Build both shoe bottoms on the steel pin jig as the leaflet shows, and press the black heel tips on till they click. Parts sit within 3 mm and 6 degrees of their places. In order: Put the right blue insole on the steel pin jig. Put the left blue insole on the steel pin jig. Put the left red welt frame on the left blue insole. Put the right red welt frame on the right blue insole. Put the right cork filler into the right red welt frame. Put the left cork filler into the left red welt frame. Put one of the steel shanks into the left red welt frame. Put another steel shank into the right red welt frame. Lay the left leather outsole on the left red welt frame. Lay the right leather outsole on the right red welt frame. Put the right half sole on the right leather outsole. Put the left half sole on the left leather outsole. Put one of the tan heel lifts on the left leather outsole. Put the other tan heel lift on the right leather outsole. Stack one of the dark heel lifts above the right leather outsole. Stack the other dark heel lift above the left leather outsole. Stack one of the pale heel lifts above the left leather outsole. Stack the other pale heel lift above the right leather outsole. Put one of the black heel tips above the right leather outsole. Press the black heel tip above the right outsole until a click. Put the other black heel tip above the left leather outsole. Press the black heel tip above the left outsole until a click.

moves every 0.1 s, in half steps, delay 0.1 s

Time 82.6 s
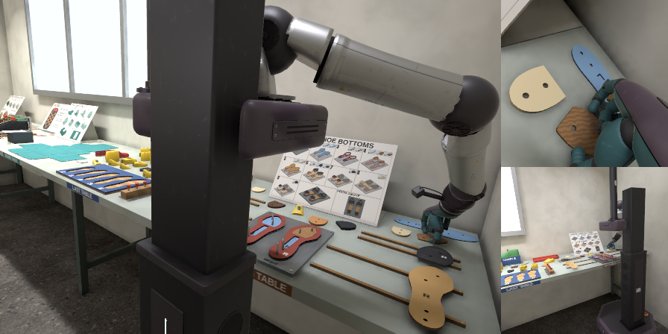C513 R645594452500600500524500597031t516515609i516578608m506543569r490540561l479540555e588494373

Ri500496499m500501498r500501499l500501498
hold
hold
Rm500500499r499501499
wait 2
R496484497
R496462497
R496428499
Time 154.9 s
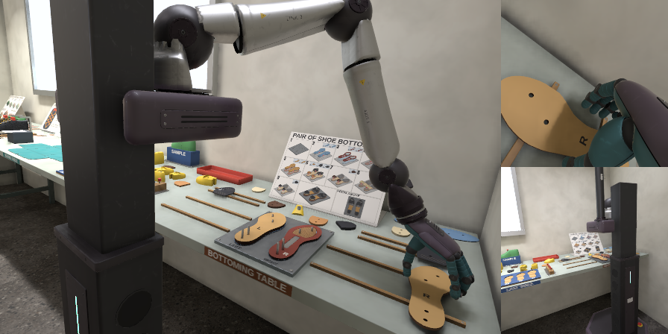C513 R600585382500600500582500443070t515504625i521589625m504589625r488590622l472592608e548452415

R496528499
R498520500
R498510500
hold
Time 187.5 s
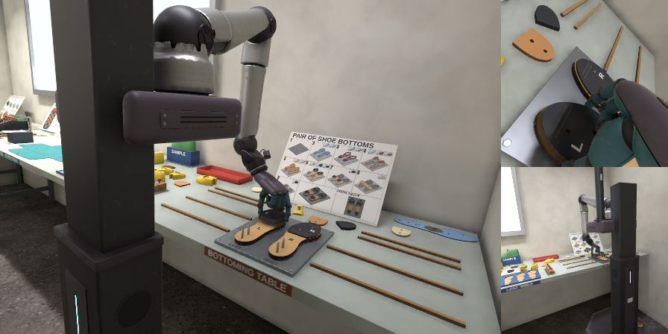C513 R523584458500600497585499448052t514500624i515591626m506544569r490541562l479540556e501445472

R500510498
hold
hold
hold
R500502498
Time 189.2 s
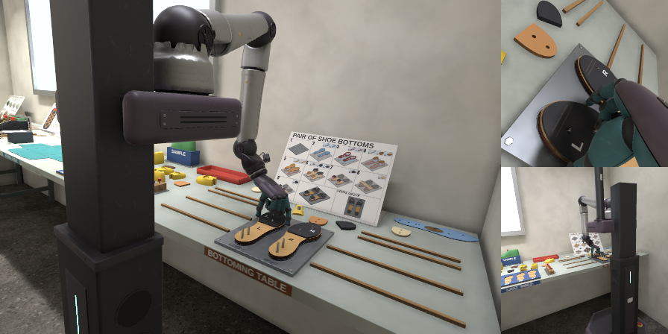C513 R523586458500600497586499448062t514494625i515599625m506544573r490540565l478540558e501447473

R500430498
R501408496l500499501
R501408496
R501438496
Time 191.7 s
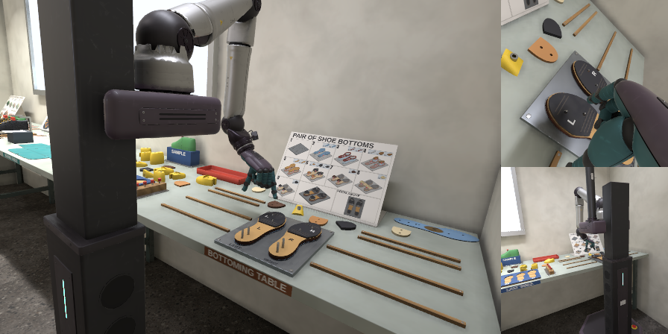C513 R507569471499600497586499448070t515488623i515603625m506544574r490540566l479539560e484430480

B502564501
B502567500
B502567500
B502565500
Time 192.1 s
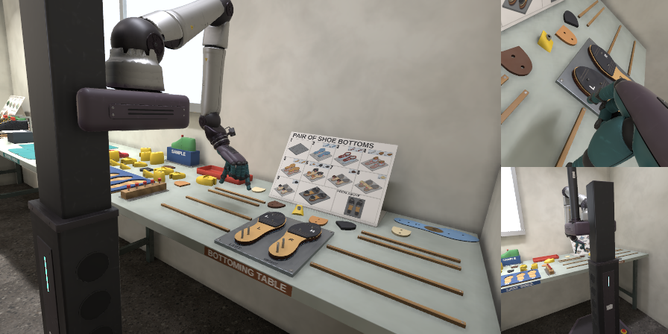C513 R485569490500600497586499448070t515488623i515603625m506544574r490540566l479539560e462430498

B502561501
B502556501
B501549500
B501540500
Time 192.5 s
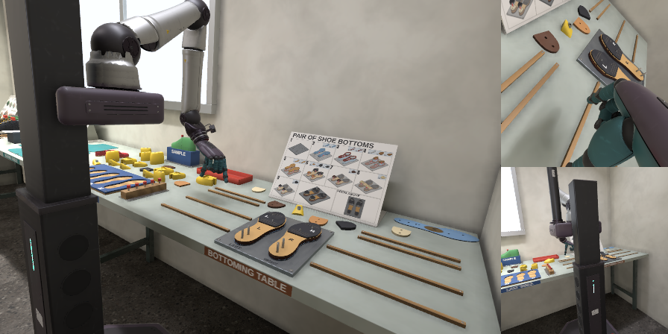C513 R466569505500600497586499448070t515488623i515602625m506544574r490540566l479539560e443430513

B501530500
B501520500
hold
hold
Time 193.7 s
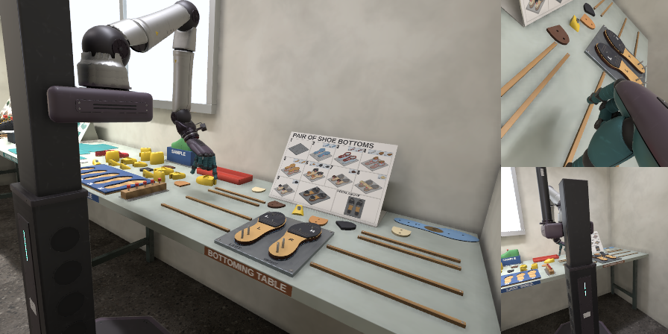C513 R459569512500600497587499451069t515489623i515601625m506544574r490540566l479539560e436430519

R444500564502428502500t500513501
R435498574502416502500t500512499
R430498581502410502500t500510494i500494490
R430498583502408502500t500507492i500497496
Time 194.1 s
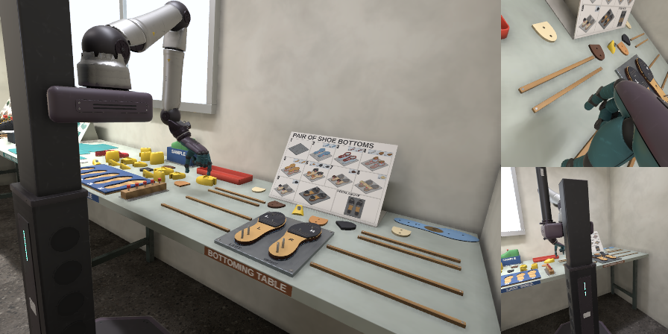C513 R449569524500600497600500495046t515505623i515588624m506544574r490540566l479539560e425430524

R429500585504408503500i500496492
R430500583504408503500t500502496i500499497
R432500582504408503500t500504500i501495499r500500499l500500499
R433502578504410503500t499501499i500500498l500499500
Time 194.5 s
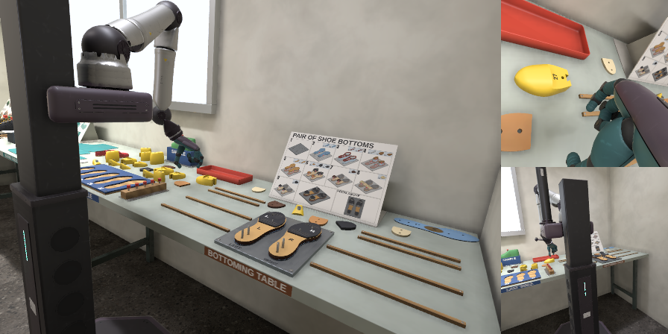C513 R436569539500600498588501548039t515510617i515584618m506544574r490540566l479539560e419430525

R443518570504422503500t499500498
R454540556504438503500t500499498
R472568535502462500500
R487582516502482500500
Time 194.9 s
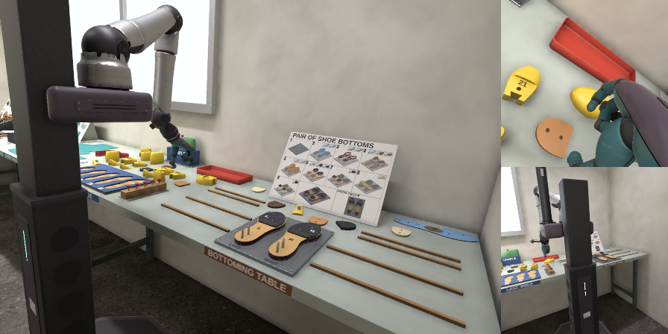C513 R428575550500600499562501579039t515510615i515584616m506544574r490540566l479539560e420436528

R495564503l500501500
R500534498
hold
Rr500500501
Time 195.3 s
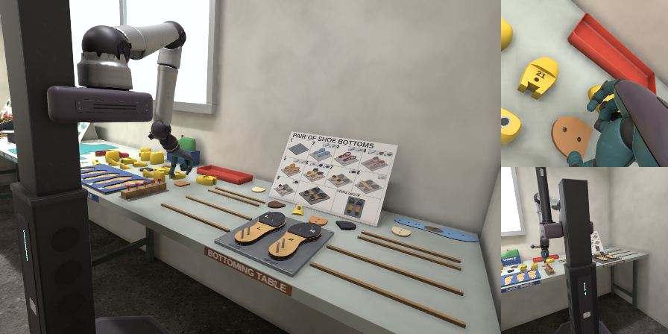C513 R427584551499600499560501580039t515510615i515584616m506544574r490540566l478539560e422444531

hold
hold
R498518500500506500500
R494534501500510500500
R494542501
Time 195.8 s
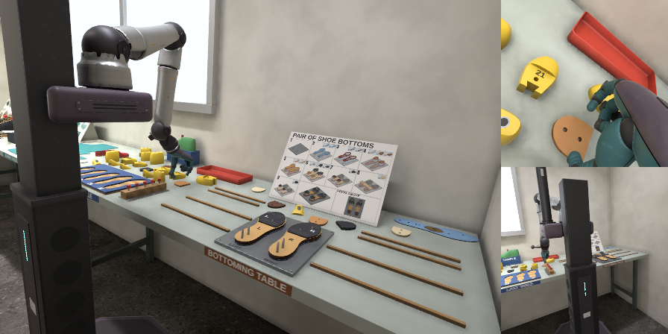C513 R427586551499600499562501579039t515510615i515584616m506544574r490540566l478539560e421447532

R496536499
R500528498
R500520498
R500512498
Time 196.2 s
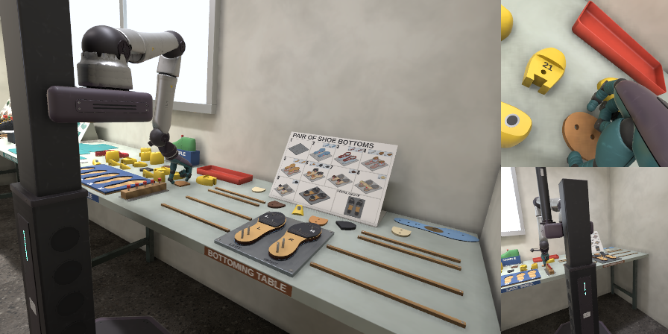C513 R426592551499600499563501577039t515510615i515584616m506544574r490540566l478539560e421453534

hold
hold
Rt500503496i501495493
Rt501505493
Rt501505493i501495493
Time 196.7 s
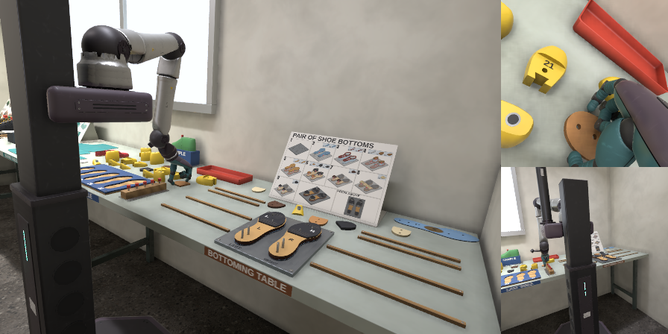C513 R426593551499600499563501577036t515512613i515580612m506544574r490540566l478539560e421454534

Rt501504496i501496498
Rt501505498i501496499
Rt500502500i500498500r500500499
Rt500504499i500497499m500500498r500500498l501500498
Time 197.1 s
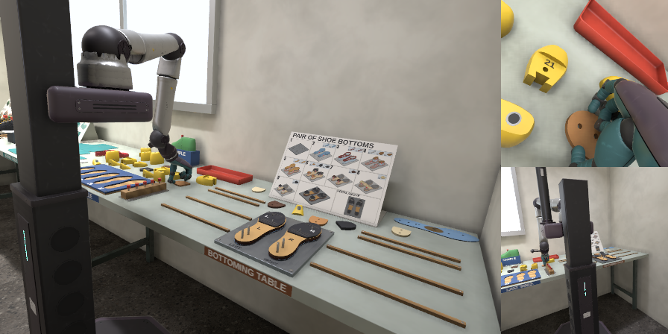C513 R426593551499600499563501577028t516517607i517576608m506544574r490540566l478539560e421454534

Rt500507498i500493498m500500497r500500497l501500497
Rm500500497r500500497
Rt501506498i501495499m500500497r500500497l501500497
Rt501500501i500498502m500500503r500500503l500500502
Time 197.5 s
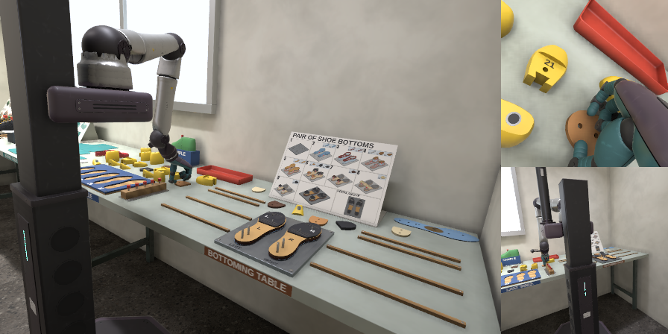C513 R426593551499600499563501577018t516524605i517569606m506544571r490540563l479539557e421454534

Ri500497502
Rt500501501i500497501r500500503
Rt500504500i500495500
Rt500505500i500495500
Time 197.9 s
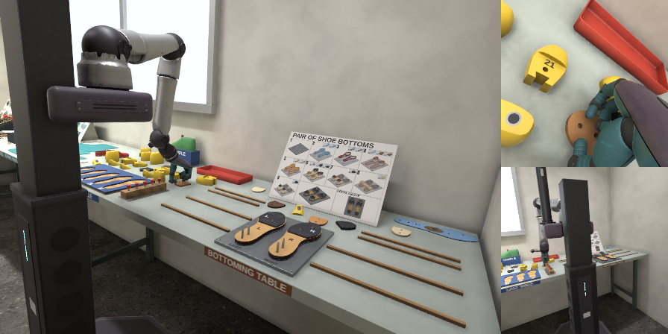C513 R426593551499600499563501577016t517524606i517566608m506544574r490540566l479539559e421454534

Rt501504500i501495500
Rt500503500i500495500
Rt500503500i500495500
Rt500503500i501495500
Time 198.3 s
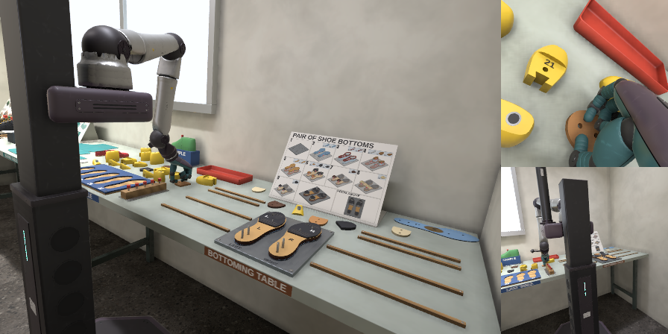C513 R426593551499600499563501577008t517530607i518561608m506544574r490540566l479539559e421454534

Rt500503500i501495500
Rt500504500i500495500
Rt500504500i500495500
Rt500504500i500496500
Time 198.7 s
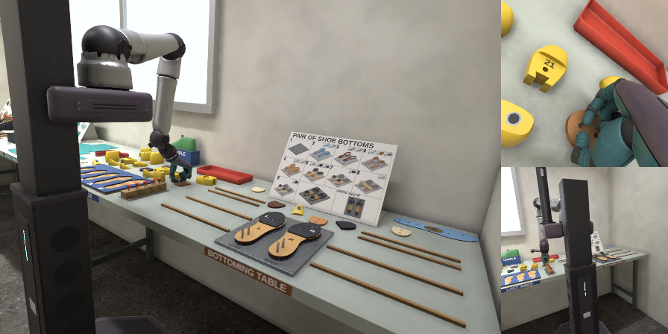C513 R426593551499600499563501577000t517534607i519555608m506544574r490540566l479539559e421454534

Rt500503500
Rt500503500
Rt500503500
Rt500505500
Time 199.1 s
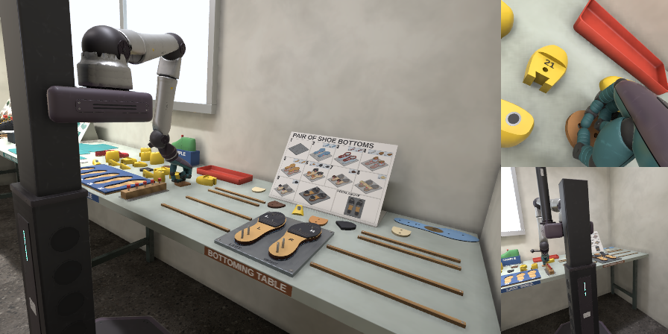C513 R426593551499600499563501577000t517538607i519552608m506544574r490540566l479539559e421454534

Rt500505500
Rt500501499i500498499
Rt501502498i501496498m500500498r500501498l500500499
Rm500500497r500500497l500500497
Rm500500497r500500497
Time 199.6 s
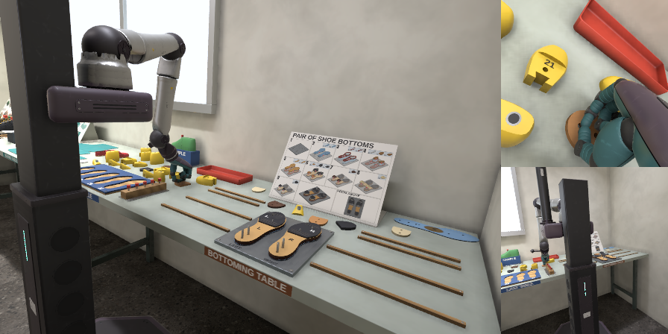C513 R426593551499600499563501577000t518540607i519551608m506544573r490541565l478540559e421454534

Rm500500497r500500497
Rm500500497l501501498
Rr500501498
hold
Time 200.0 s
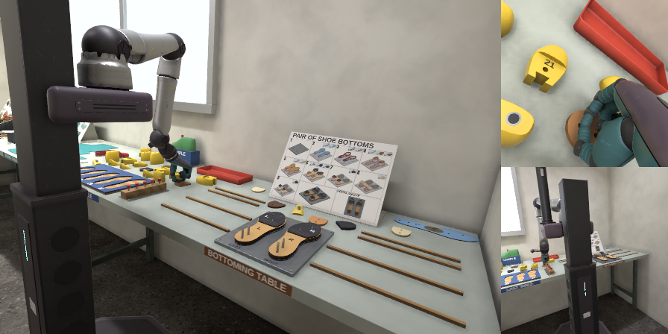C513 R426593551499600499563501577000t518540607i520551608m506544569r490541561l479540555e421454534

Ri500498499
hold
Rt500501499i500499499
R500496498t499494503i499506503m500500501r500500501l500499501
R500494498t497482507i497522507m500499503r500500502l500500502
R500490498t498473508i496531507m500499504l500500503
R501488496t498474506i496531506r500500502l500500503
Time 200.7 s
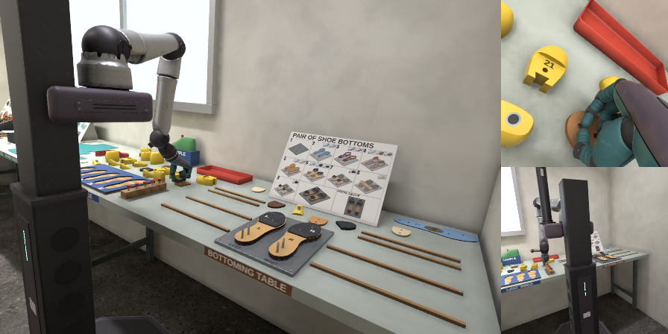C513 R426592552499600499563501577007t516531611i518561611m506543571r490541562l479540556e421452534

R501470496t498479502i497525503m500501503r500500502
R501450496t498486500r500500502
R500448498t499497500i500501500r500500502l500499501
Rt501503500i501495500
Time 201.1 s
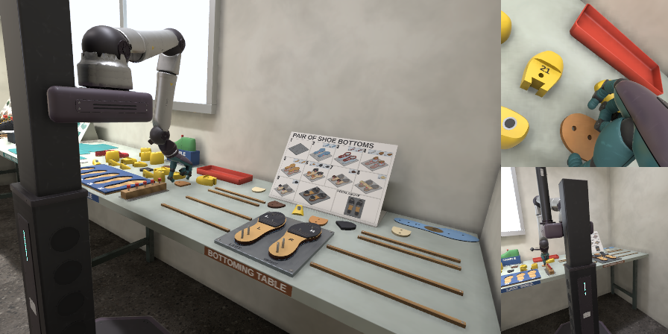C513 R426586551499600499563501577047t514505614i514590616m506544574r490541565l479540559e420446532

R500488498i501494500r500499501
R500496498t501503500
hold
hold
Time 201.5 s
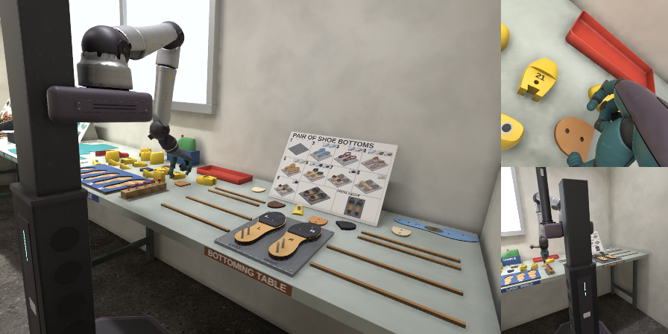C513 R426584551499600499563501577039t515510615i515584616m506544574r490540566l478539559e420444532

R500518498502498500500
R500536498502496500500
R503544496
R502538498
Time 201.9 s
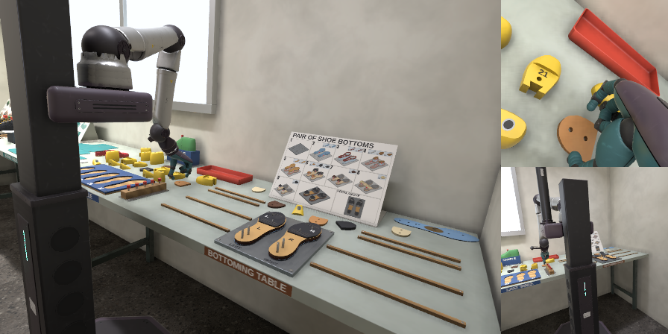C513 R426588551499600500562501578039t515510615i515584616m506544574r490540566l478539559e421449533

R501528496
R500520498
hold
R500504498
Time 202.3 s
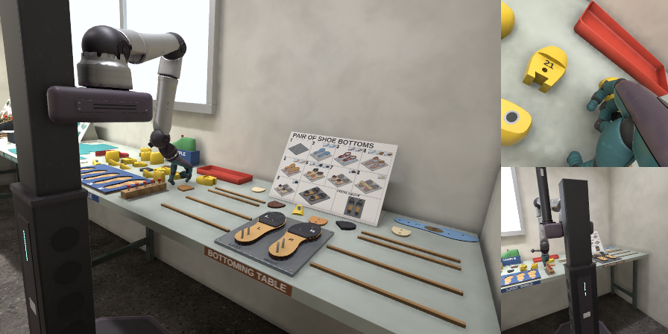C513 R427592551499600500562501579039t515510615i515584616m506544574r490540566l478539559e422453534

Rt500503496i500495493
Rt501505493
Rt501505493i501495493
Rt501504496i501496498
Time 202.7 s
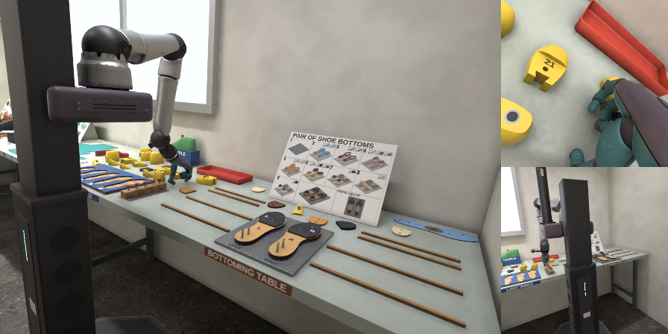C513 R427593551499600500562501579032t516514608i516578608m506544574r490540566l478539559e422454534

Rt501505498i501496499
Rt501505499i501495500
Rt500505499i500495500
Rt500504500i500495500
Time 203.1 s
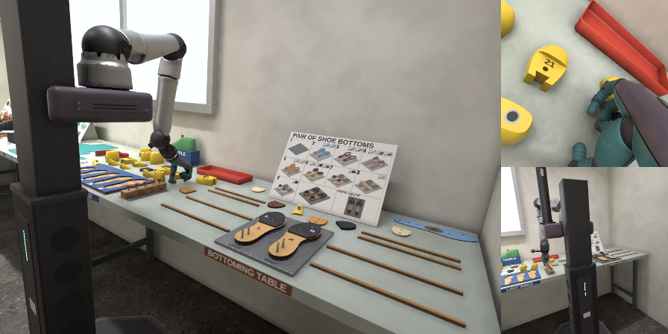C513 R427593551499600500562501579024t517520606i517573608m506544574r490540566l478539559e422454534

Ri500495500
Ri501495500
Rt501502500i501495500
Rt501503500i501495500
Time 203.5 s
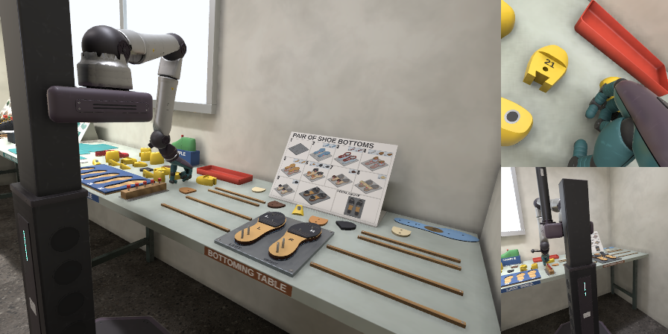C513 R427593551499600500562501579017t517523607i518567608m506544574r490540566l478539559e422454534

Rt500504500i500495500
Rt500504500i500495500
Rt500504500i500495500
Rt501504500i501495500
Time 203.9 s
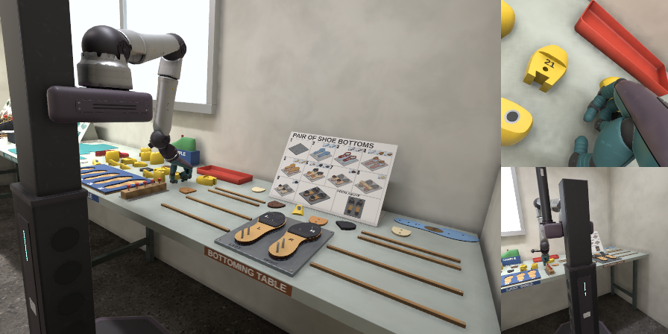C513 R427593551499600500562501579010t517528607i518561608m506544574r490540566l478539559e422454534

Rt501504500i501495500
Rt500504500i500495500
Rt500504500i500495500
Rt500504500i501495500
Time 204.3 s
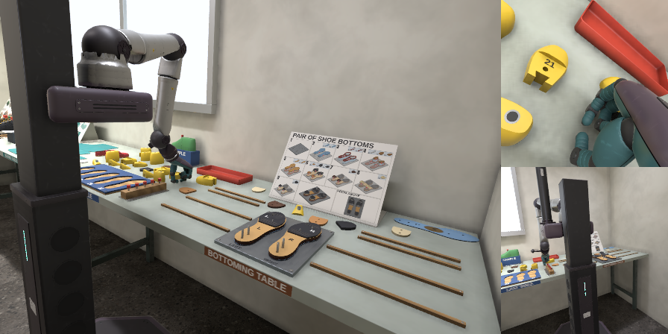C513 R427593551499600500562501579002t518532607i519555608m506544574r490540566l478539559e422454534

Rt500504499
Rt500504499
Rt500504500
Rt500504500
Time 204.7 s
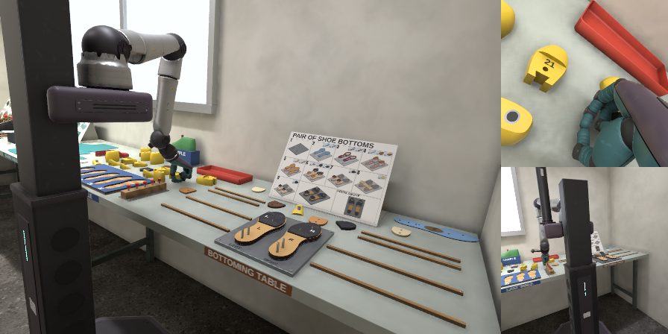C513 R427593551499600500562501579000t518537606i520551608m506544574r490540566l478539559e422454534

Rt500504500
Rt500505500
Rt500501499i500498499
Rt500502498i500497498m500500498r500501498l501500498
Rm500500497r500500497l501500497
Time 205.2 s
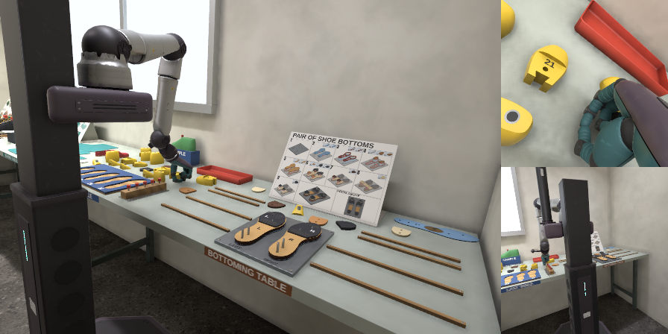C513 R427593551499600500562501579000t517540607i519551608m506544574r490540565l479539559e422454534

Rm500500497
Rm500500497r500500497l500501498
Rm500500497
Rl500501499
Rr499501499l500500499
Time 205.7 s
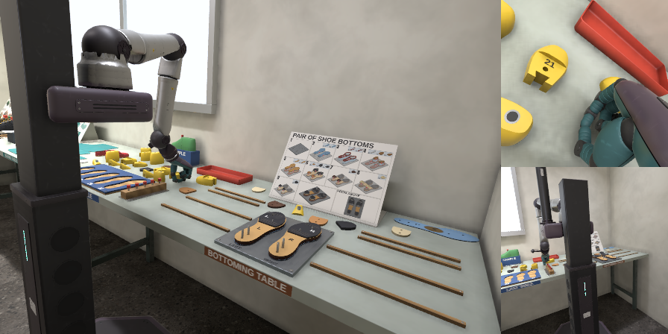C513 R427593551499600500562501579000t517540606i519551608m507544569r490541561l478540555e422454534

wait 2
R500496498t500499501i500500501
R500492498t498488506i498512505m500500502r500500502l500500502
R500490498t497478509i496527508l501499503
R500486498t498473507i497528506m500501503
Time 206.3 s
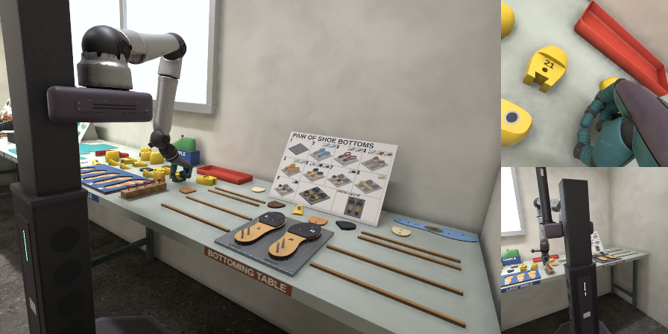C513 R427592551499600500562501579009t516529612i517563613m507544570r490541562l478540557e422453534

R500466498t499482503i498521503m500500504r500500502l501499503
R500444498t500490500r500500502l500500502
R500448498r500500502
Rt499498500
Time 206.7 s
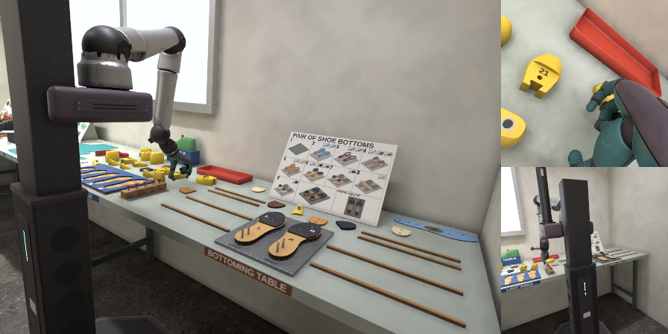C513 R427585551499600500562501578038t515511615i515584616m507544574r490541565l479539559e421446532

Rt500499500r500499501
R500498498
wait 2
R514498470
R531498441500498500500
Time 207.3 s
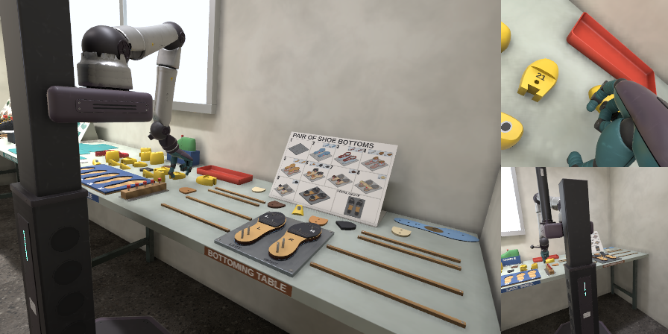C513 R427584551499600500562501579039t515510615i515584616m507544574r490540566l479539560e422445531

R547498412
R552500398
R547500403500500500500
R539500418
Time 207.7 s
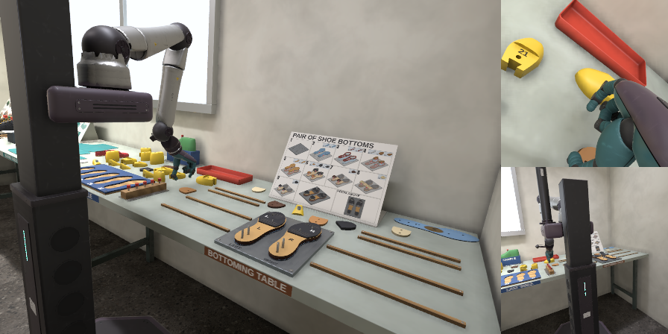C513 R434584537499600499561501579039t515510615i515584616m507544574r490540566l479539560e433447528

R525498448
R514500472
hold
hold
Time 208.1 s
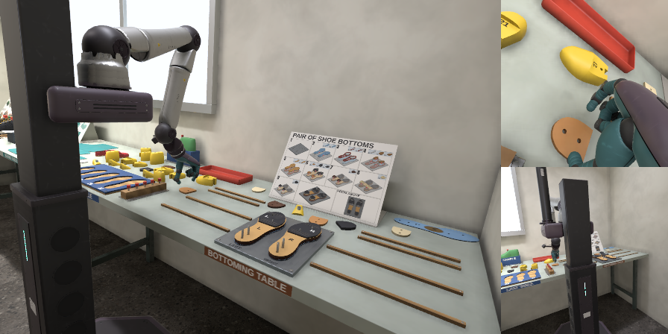C513 R439584529500600499561501579039t515510615i515584616m507544574r490540566l479539560e437448527

hold
R496516497500502500500
R494534499500506500500
R494542499
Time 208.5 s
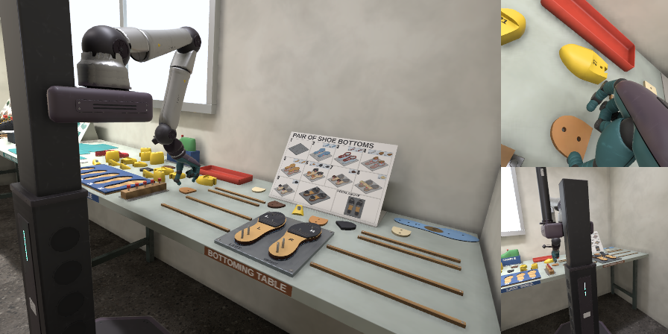C513 R438586528499600499562501578039t515510615i515584616m507544574r490540566l479539560e437451528

R498538500
R500528498
R500520498
hold
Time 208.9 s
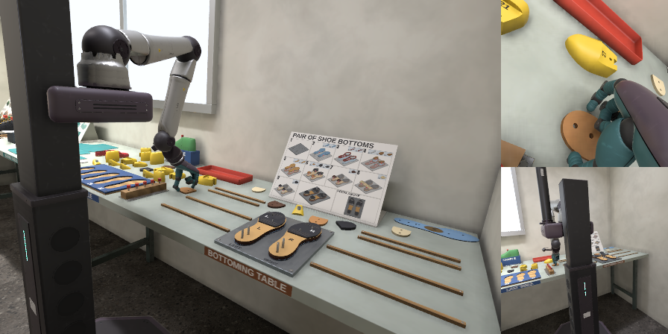C513 R438592529500600499563501577039t515510615i515584616m507544574r490540566l479539560e437457529

hold
R499504496
Rt501503496i501495493
Rt501505493
R500502498t501505493i501495493
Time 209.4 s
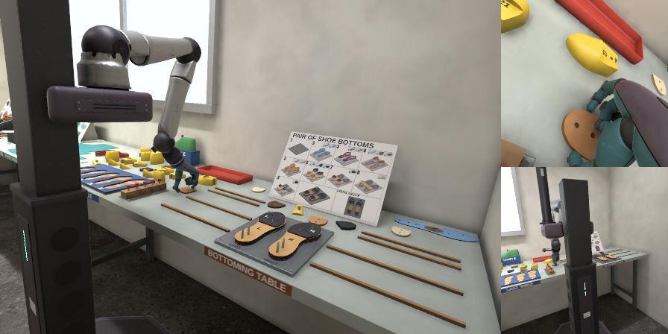C513 R438593528500600499563501577036t515511612i516580612m507544574r490540566l479539560e437458529

Rt500503497i500496497
Rt499499502i499500500
Rt500503500i500497500
Rt500506498i500495499m500500497r500500497l501500498
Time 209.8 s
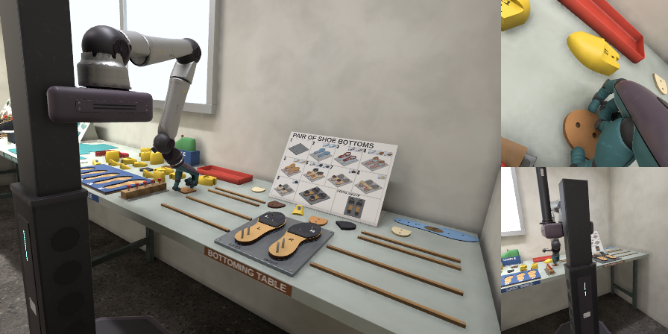C513 R438593529500600499563501577033t515514609i516578608m507544574r490540566l479539560e437458529

Ri501496499
Ri501495499m500500497r500500497l501500497
Rt500506499i501493499m500500497r500500497
Rt500506499m500500497l501500497
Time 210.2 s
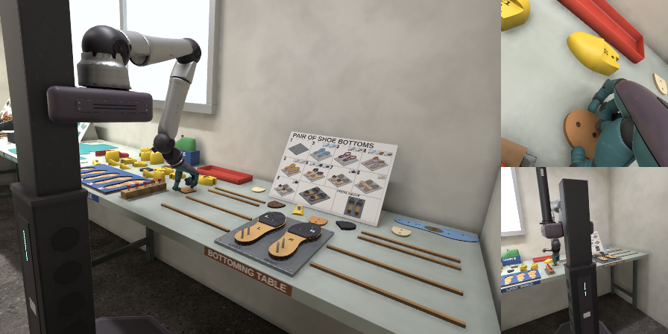C513 R438593529500600499563501577032t516515608i516579609m507544571r490540563l479539557e437458529

Rt500507499i501492498m500500497r500500497
hold
Rm500500497r500501497l500500498
hold
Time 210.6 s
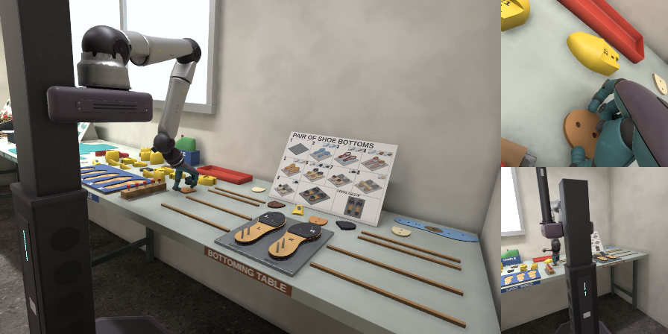C513 R438593529500600499563501577032t516515608i516579609m507544567r490540559l479539554e437458529

hold
Rm500500497r500501498l500501499
hold
hold
R500482498t500506499i501493498m500501499r499501499l500501499
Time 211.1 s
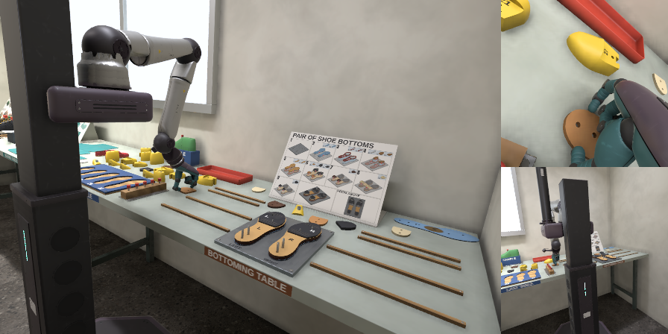C513 R438593529500600499563501577032t516515608i516579609m507544563r490541557l479540552e437458529

R500462498
R500428498r500502499l500501499
R503404495500498500500l500501499
R514394481500494500500i501494498
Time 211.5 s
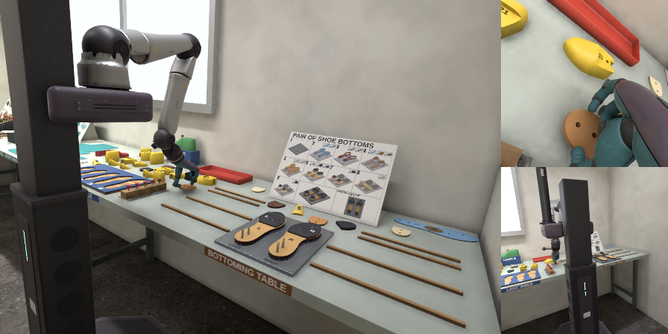C513 R438585529500600499563501577033t516515608i516579609m507545562r490543556l478541551e436447527

R531402459500484500500
R553432433500468500500t500505499
R569462412500454500500
R578486398500446500500
